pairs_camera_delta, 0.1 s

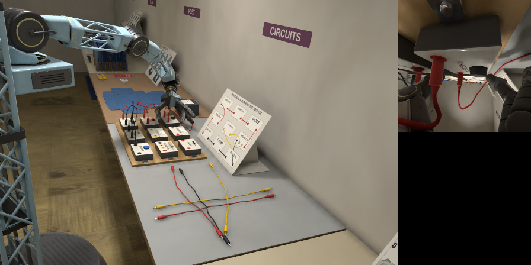R -157 -71 1801, 2 87 -49, 99 5 14, 94, tips 0 -57 174, 30 125 157, 0 61 178, -30 124 157. Base. Camera 712, 8 -92 -39

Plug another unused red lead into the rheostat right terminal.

position x=-8 y=+2 z=+1 rotation rx=-0.2 ry=+0.0 rz=+0.1 grip=+27 thumb thumb_x=+0 thumb_y=-28 thumb_z=-3 index index_x=+0 index_y=+0 index_z=+0 middle middle_x=+0 middle_y=+0 middle_z=+0 ring ring_x=+0 ring_y=+0 ring_z=+1 | base forward=+0 left=+0 turn_left=+0.0
